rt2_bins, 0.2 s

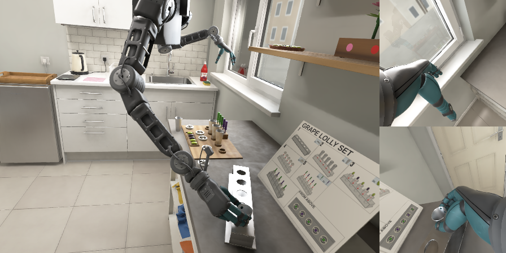R 438 -642 88, 81 22 -55, 26 -97 -1, 35, tips 15 21 124, 24 73 125, 6 71 125, -10 43 56. L 323 499 384, 0 0 -100, -100 0 0, 96, tips 15 12 123, 21 -106 124, 4 -106 125, -13 -107 122. Base. Camera 334 -1195 553, -12 92 -37, 98 16 8

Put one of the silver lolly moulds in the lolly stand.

0 128 128 126 128 128 128 200 128 128 128 128 128 128 128 128 128 128 128 128 128 128 128 128 128 128 0 128 128 128 128 128 128 128 128 128 128 128 128 128 128 128
